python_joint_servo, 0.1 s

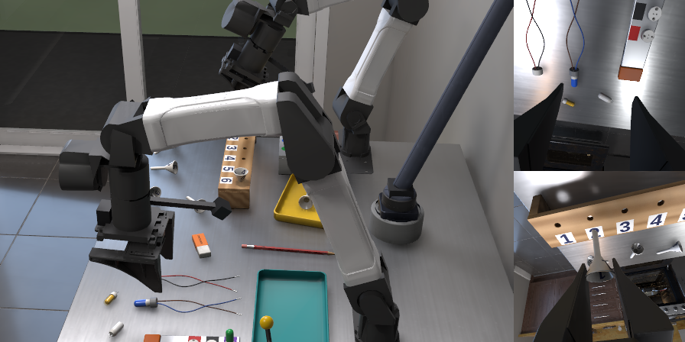R joints 13 -23 124 50 96 12, 304 -250 124, 48 1 -88, -1 100 1, 29. L joints 0 22 78 77 88 -3, 396 295 117, 3 -3 -100, 6 100 -3, 75. Camera 211 1195 851, 4 -85 -52, -100 -5 1
right.servo_j([0.234, -0.393, 2.163, 0.877, 1.672, 0.206])
right.gripper.move(0.029)
left.servo_j([0.006, 0.391, 1.368, 1.352, 1.537, -0.051])
left.gripper.move(0.075)

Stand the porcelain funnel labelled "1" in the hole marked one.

right.servo_j([0.086, -0.419, 2.200, 0.854, 1.600, 0.075])
right.gripper.move(0.026)
